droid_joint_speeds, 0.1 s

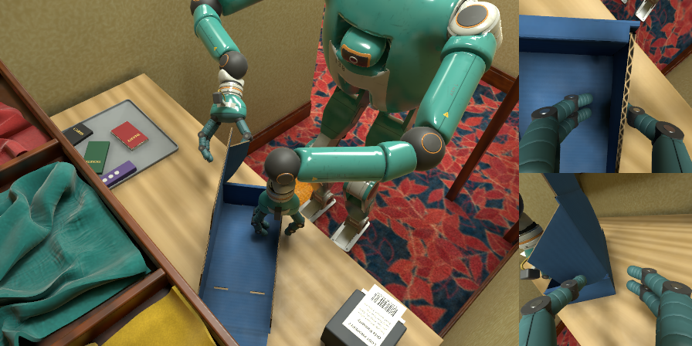R joints 64 56 -50 115 26 -40 150, 595 -59 889, 72 55 -43, 51 -83 -21, 57, tips 0 -36 145, 12 38 146, -12 38 147. L joints 84 33 -49 63 63 -95 -14, 609 129 779, 0 1 -100, -58 82 1, 37, tips 0 28 145, 12 -26 146, -12 -27 146. Torso joints 417. Base. Camera 1060 456 1669, -48 -41 -77, -67 74 2

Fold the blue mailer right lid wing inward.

[0.03, -0.26, 0.00, -0.03, -0.27, -0.22, 0.00, 0.51, 0.000, -0.010, 0.001, 0.000, 0.000, 0.000, 0.000, 0.000, 0.000, 0.00, 0.00, 0.00, 0.00, 0.00, 0.00, 0.00, 0.59, 0.000, 0.000, 0.000, 0.000, 0.000, 0.000, 0.000, 0.000, 0.000, 0.000, 0.000, 0.000, 0.00]
